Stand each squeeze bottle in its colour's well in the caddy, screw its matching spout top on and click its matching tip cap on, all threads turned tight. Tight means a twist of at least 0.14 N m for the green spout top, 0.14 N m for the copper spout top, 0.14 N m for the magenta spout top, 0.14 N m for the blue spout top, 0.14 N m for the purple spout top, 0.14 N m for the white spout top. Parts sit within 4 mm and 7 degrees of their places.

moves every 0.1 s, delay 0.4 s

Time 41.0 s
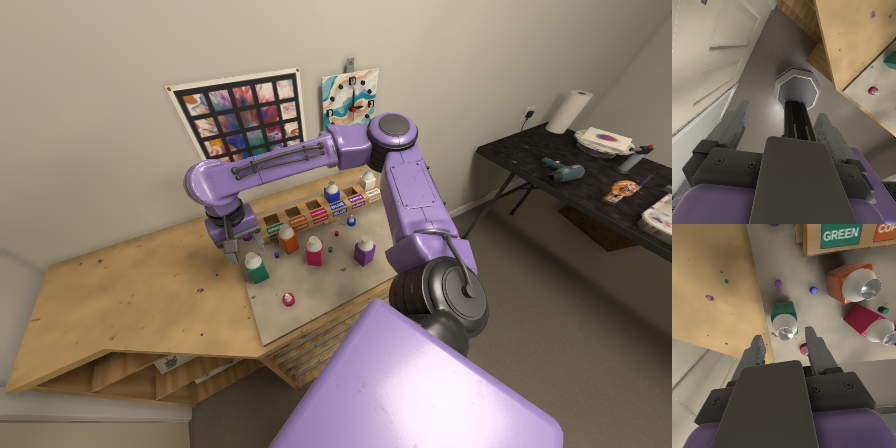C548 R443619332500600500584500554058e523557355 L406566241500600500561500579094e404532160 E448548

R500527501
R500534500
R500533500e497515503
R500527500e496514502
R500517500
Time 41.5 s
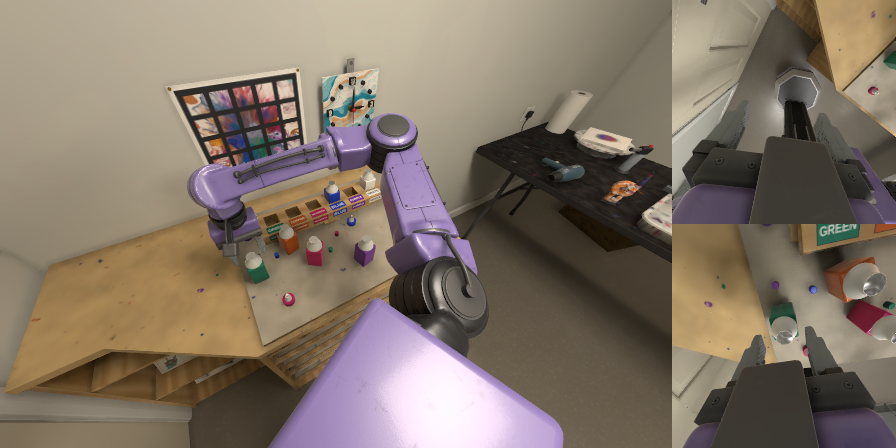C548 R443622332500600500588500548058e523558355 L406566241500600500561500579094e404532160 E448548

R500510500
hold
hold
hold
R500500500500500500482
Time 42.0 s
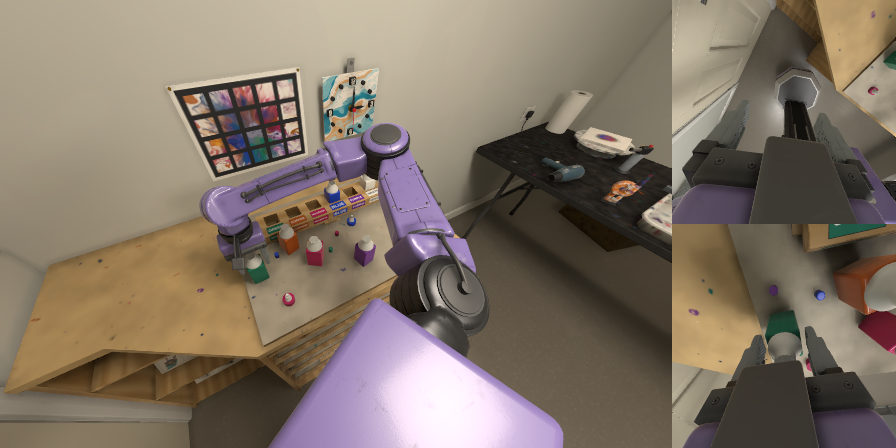C548 R443634332500600500588500548058e522562356 L406566241500600500561500579094e405532160 E448548

hold
hold
hold
hold
hold
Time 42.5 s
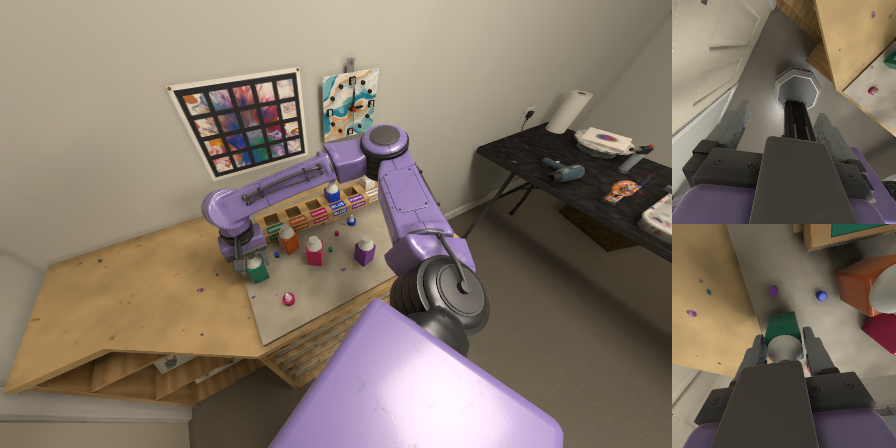C548 R443635332500600500588500548044e522563356 L406566241500600500561500579094e405532160 E448548

R501484504
R501470511
R501462530500501500500e512488499
R502465548e513494500
R502474563e513500501
R502483571e510505502
R503491574
R503497574
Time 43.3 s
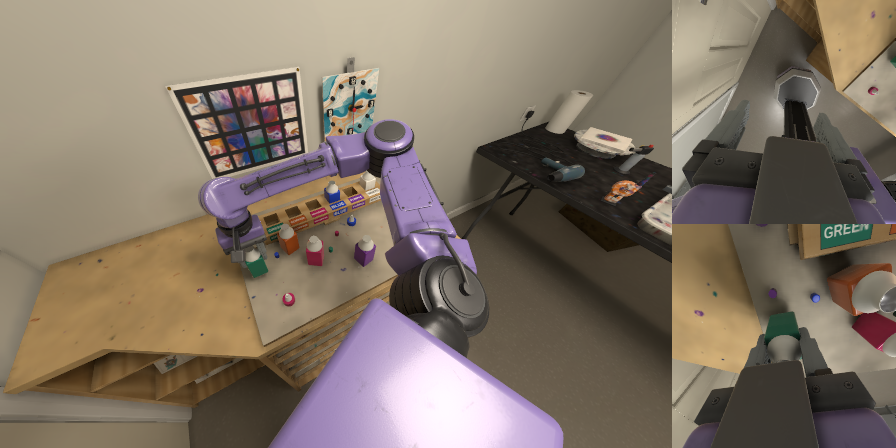C548 R443628336500600500588500548043e524560355 L406566241500600500561500579094e405532160 E448548

R503501567
R502504556
R501504536
R501503518
hold
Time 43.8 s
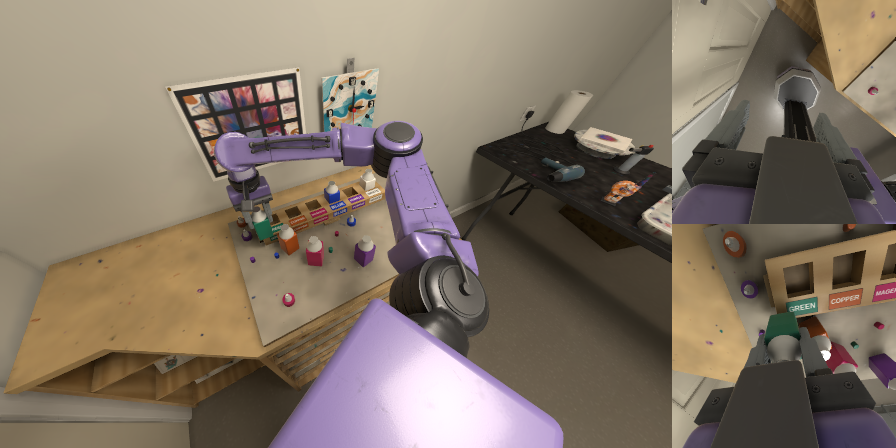C548 R444621363500600499588500547043e527562356 L406567241500600500561500579094e405532160 E448548

hold
hold
hold
R499503500
R499506500
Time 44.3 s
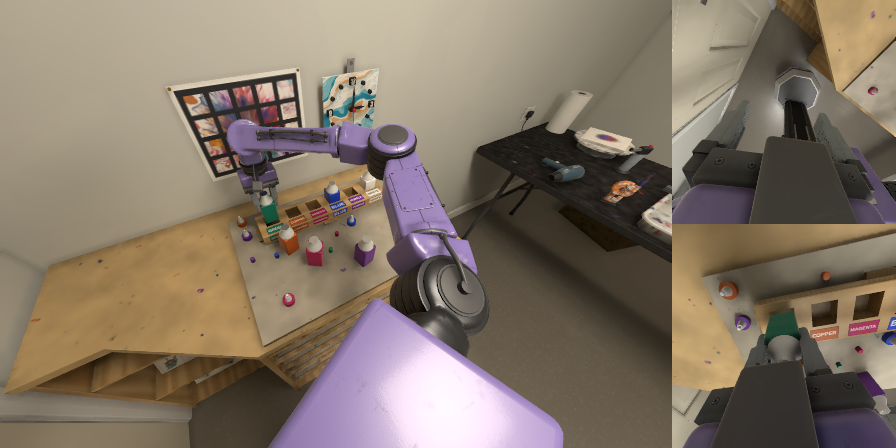C548 R445622378500600499588500547043e526563356 L406567241500600500561500579094e405532160 E448548

R500511499e500507501
R500515499e500508501
R500521499e501510501
R500524500e500509501
R500522500e499509501
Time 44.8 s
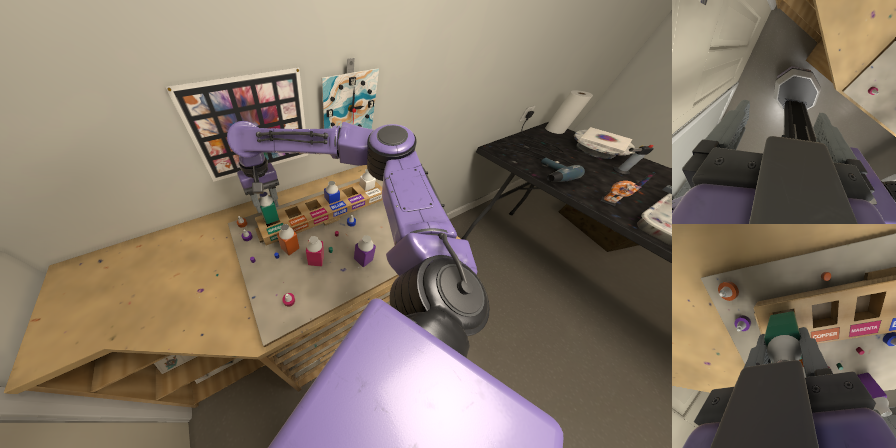C548 R445623378500600500588500547043e525563356 L406567241500600500561500579094e405532160 E448548

R500516500
R500509500
hold
hold
hold
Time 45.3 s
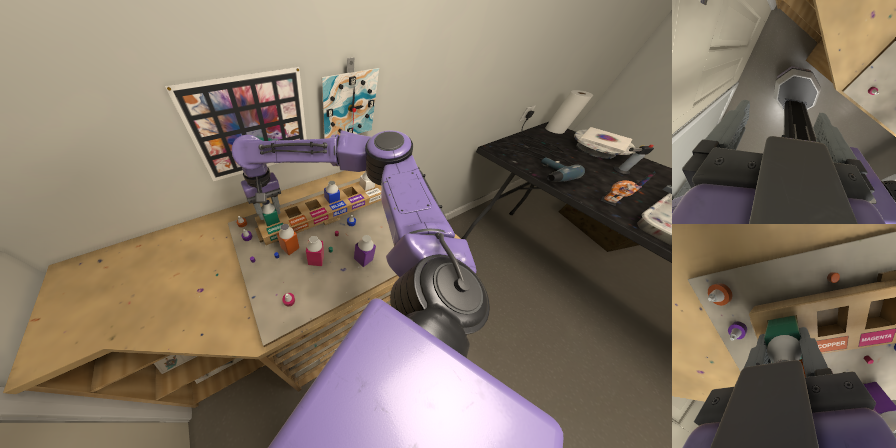C548 R445632378500600500588500547043e525566357 L406566241500600500561500579094e405532160 E448548

hold
R501500500500500500515
hold
hold
R500500500
hold
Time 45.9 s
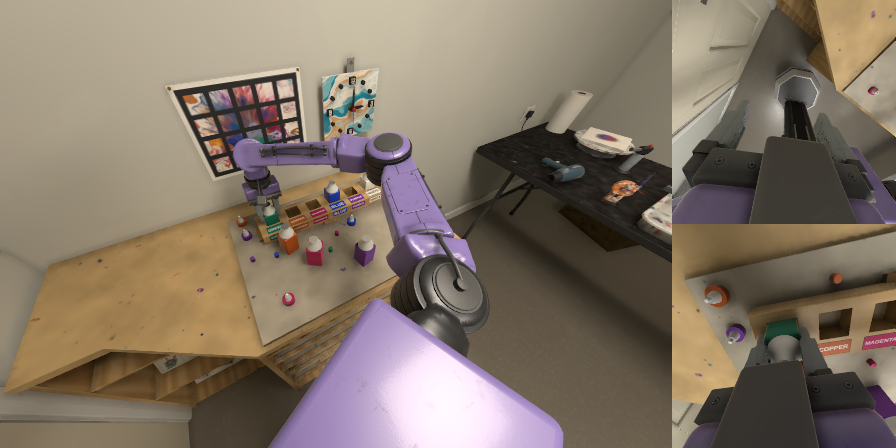C548 R444633378500600500588500547043e525567357 L406566241500600500561500579094e405532160 E448548

hold
R501486498500498500500
R504472494500495500500
R513461483500491500500
R523460470500487500500
R533468459500484500500e540495499
R538479453500483500500
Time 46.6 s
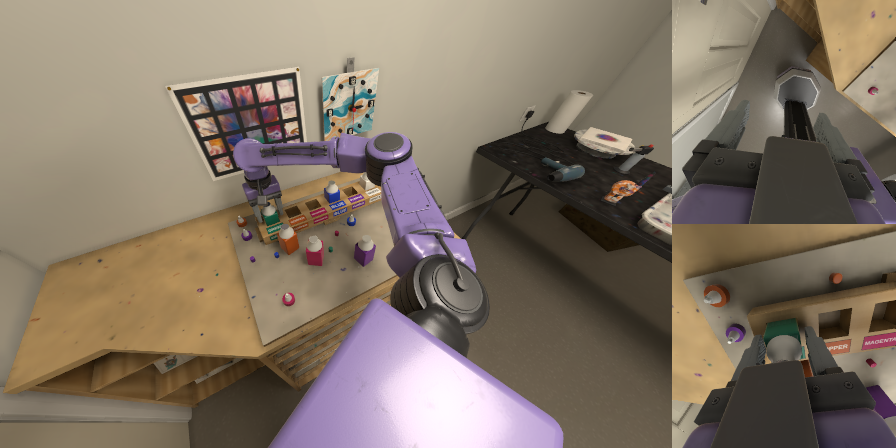C548 R445633378500600500588500547058e525567357 L406566241500600500561500579094e405532160 E448548

R536491455500485499500
R530499462500488499500
R519502475499492499500
hold
hold
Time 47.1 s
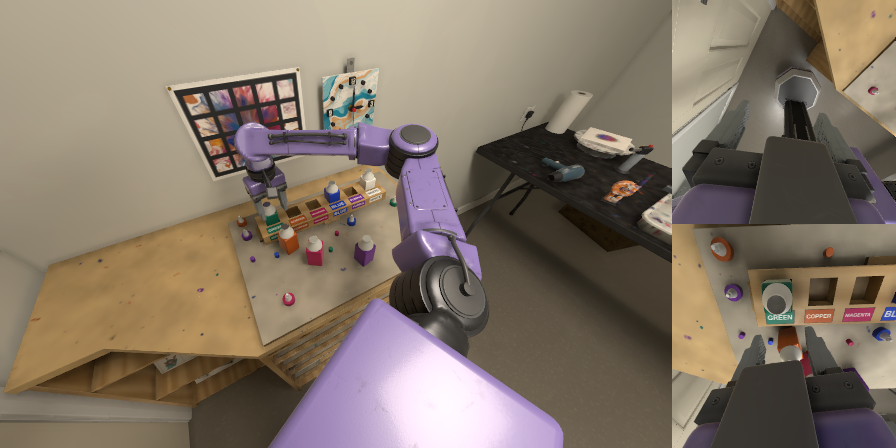C548 R454619367499600500578500562058e537563356 L406566241500600500561500579094e405532160 E448548

R501501499
hold
hold
R500510500
R500520500500501500500
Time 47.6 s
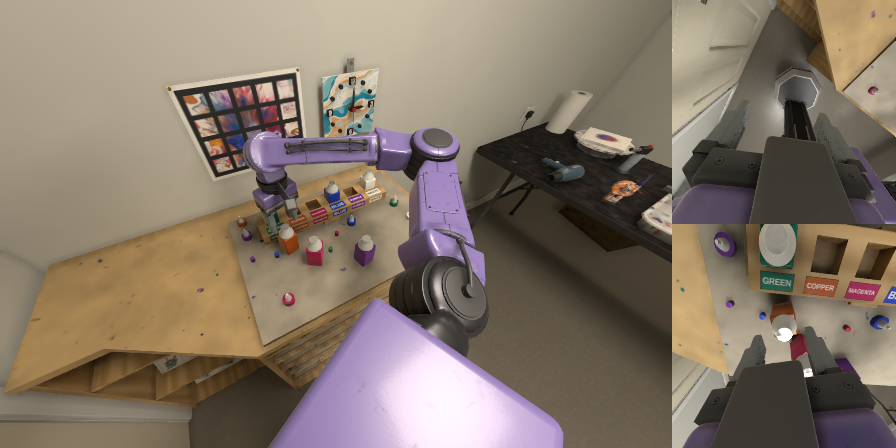C548 R461618357500600500571500571058e545564355 L406566241500600500561500579094e405532160 E448548

R500532500
R500536500
R500534500
R500527500
R500517500
